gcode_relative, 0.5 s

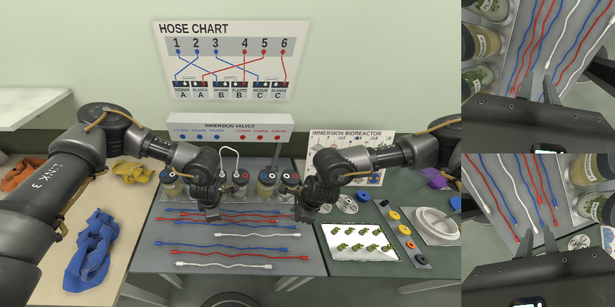R 426 -236 168, 13 7 -99, 98 -19 11, 21. L 431 55 167, 12 -7 -99, -98 -16 -11, 21. Base. Head 0 45. Camera 132 0 781, 71 0 -70, 0 -100 0

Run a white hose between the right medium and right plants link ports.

T1 G91 G1 X-14.3 Y-30.6 Z-72.4 A-10.8 B7.1 C6.7 S21.1
T2 G91 G1 X-18.1 Y-13.7 Z-72.3 A10.9 B6.4 C-6.8 S21.1
